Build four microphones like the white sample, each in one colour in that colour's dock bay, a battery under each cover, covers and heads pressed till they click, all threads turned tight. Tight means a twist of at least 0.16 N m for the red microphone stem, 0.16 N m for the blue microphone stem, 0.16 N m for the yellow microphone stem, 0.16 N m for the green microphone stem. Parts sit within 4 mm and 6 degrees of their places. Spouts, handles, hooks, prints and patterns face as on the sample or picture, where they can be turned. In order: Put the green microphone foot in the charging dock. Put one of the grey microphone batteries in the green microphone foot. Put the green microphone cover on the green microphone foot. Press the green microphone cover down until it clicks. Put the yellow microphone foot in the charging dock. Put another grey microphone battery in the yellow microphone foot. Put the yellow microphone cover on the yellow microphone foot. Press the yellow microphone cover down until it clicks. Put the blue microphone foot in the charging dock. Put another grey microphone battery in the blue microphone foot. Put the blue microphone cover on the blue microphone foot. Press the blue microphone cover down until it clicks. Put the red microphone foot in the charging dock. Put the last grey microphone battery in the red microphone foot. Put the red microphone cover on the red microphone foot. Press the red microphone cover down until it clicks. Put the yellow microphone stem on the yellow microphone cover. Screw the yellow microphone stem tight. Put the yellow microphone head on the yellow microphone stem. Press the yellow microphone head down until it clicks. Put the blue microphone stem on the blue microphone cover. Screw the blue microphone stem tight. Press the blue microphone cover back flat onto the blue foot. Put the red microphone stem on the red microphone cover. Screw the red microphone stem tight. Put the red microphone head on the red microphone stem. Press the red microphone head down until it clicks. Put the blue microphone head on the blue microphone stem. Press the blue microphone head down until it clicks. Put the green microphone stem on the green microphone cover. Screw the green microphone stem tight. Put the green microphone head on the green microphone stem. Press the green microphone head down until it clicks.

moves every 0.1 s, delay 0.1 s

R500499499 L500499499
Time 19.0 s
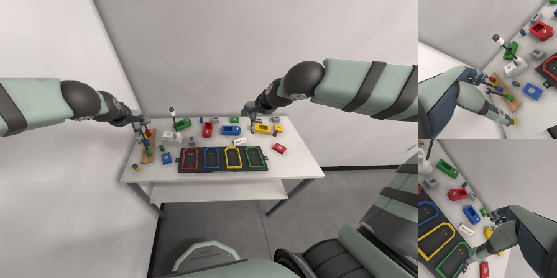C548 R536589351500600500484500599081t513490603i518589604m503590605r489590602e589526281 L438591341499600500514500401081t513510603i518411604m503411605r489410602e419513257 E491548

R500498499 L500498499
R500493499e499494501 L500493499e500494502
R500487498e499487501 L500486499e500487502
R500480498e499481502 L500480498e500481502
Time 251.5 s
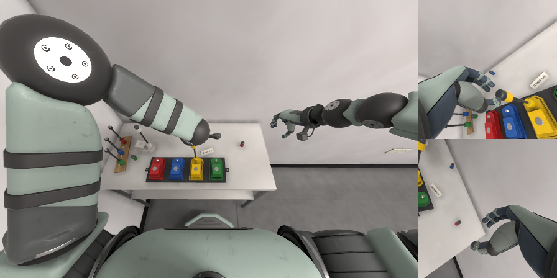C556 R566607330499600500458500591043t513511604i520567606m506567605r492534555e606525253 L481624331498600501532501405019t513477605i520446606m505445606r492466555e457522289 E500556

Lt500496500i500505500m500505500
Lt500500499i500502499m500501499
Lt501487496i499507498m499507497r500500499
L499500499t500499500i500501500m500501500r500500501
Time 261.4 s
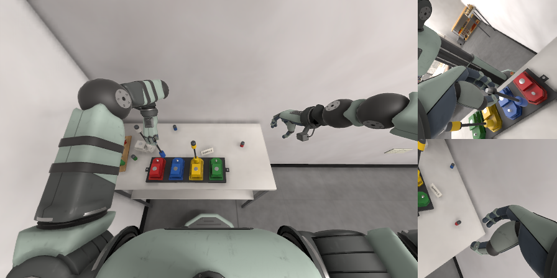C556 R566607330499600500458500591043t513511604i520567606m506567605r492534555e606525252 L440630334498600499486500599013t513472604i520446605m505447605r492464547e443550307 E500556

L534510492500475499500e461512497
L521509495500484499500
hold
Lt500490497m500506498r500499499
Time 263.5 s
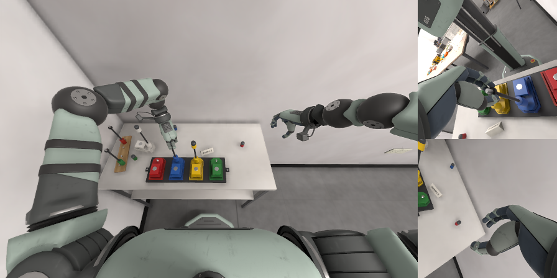C556 R566607330499600500458500591043t513511604i520567606m506567605r492534555e606525252 L456635332498600498452500588013t513473605i520446605m505447605r492463548e429555306 E500556

L498501498501501498500
L498502498
L499504498
L499505498
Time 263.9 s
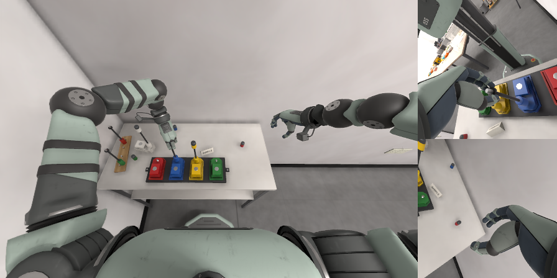C556 R566607330499600500458500591043t513511604i520567606m506567605r492534555e606525252 L456635332500600499453501588013t513473605i520446605m505447605r492463548e428555306 E500556

L500505499
L500503499
hold
hold
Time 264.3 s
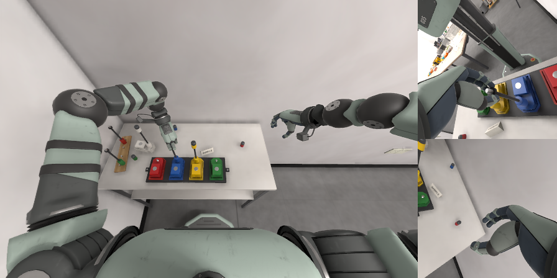C556 R566607330499600500458500591043t513511604i520567606m506567605r492534555e606525252 L456638332500600499453501588013t513473605i520446605m505447605r492463548e428556306 E500556

hold
L499499498500512500500t500493498i500503499m500504499r500501500
L500499498500527500500m500503499
L501499498500542500500r500501501
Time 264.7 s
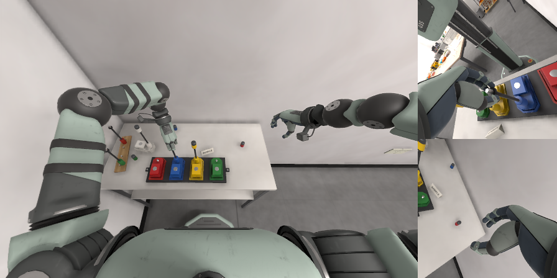C556 R566607330500600500458500591043t513511604i520567606m506567605r492534555e607525252 L456638332500600499463501593014t513473605i520446605m505448605r492464548e431556307 E500556

L501499498500552500500t499494498
L501499498500557500500
L500499498500559500500
L498499498501559500500t499493498
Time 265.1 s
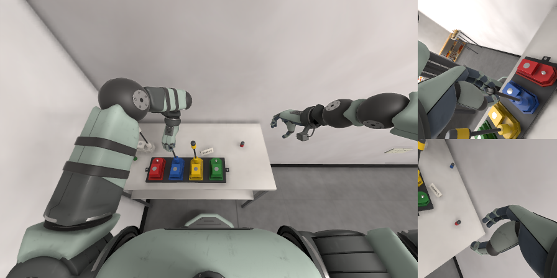C556 R566607330499600500458500591043t513511604i520567606m506567605r492534555e605525252 L455638332499600498535502594014t514473604i520446605m505448605r492465548e455550305 E500556

L498499498501558500500i499504499
L498499498500557500500e519479484
L499500497500557500500e501482491
L499500498500558500500e489482494
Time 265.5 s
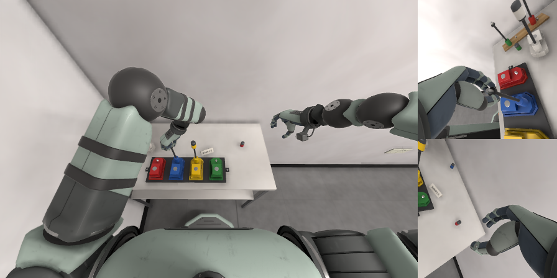C556 R566607330499600500458500591043t513511604i520567606m506567605r492534555e606525253 L455638332498600499593502537014t514473604i520446605m505448605r492465548e468541299 E500556

L498499499500559500500
L498499499500559500500
L499499499501558500500e490479489
L499499499501558499500
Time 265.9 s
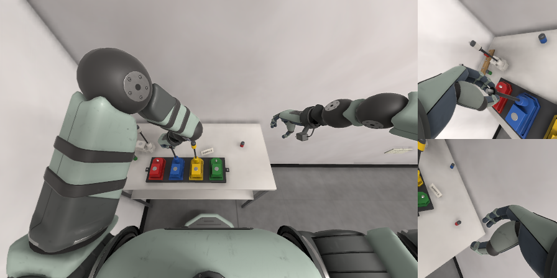C556 R566607330500600500458500591043t513511604i520567606m506567605r492534555e606525253 L455638331498600500589501455014t514473604i520446605m505448605r492465548e465532295 E500556

L499499500500558499500
L498499500500553500500
L499499500500548500500e459490497
L499500499500545500500e463492495
